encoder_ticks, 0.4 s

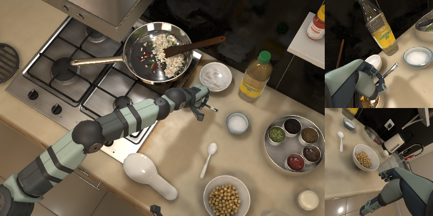R joints 134 -5 57 82 57 -11 -2, 561 34 129, 0 0 -100, 100 0 0, 81, tips 13 -10 103, 18 89 104, 3 90 105, -11 90 102. L joints 117 22 1 48 14 -25 14, 710 448 71, 20 -16 -97, -72 -69 -3, 0, tips 15 -31 91, 16 -44 92, 5 -38 53, -9 -36 47. Torso joints 691. Camera 464 -82 1388, 7 38 -92, 98 -22 -2
3567,1993,2693,2981,2698,1925,2026,81,13,-10,103,18,89,104,3,90,105,-11,90,102,3384,2298,2063,2591,2210,1764,2211,0,15,-31,91,16,-44,92,5,-38,53,-9,-36,47,691

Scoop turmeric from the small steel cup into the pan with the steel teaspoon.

3567,1993,2693,2981,2698,1925,2026,81,13,-10,103,18,89,104,3,90,105,-11,90,102,3417,2376,2139,2647,2198,1858,2307,0,17,-39,86,17,-38,89,5,-38,53,-9,-36,47,691
